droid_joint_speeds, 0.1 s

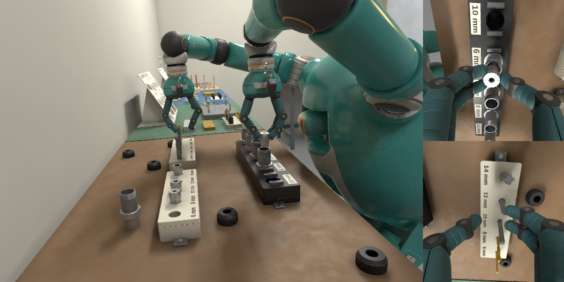R joints 126 54 -80 92 -73 93 -121, 518 -90 986, -1 0 -100, 99 11 -1, 31, tips 0 -25 145, 12 24 147, -12 23 147. L joints 135 66 -78 134 -62 85 95, 319 101 993, -1 1 -100, 100 -1 -1, 15, tips 0 16 145, 12 -16 146, -12 -16 146. Torso joints 394. Base. Camera 487 778 1175, -6 -96 -27, -99 8 -7

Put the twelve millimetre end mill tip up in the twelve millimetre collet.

[-0.23, -0.08, -0.05, -0.12, -0.10, -0.13, 0.10, 0.79, 0.000, -0.018, 0.000, 0.000, 0.028, 0.000, 0.000, 0.015, 0.000, -0.17, -0.05, -0.10, 0.03, -0.15, -0.11, -0.01, 1.00, 0.000, 0.000, 0.000, 0.000, 0.000, 0.000, 0.000, 0.000, 0.000, 0.047, 0.000, 0.000, 0.00]
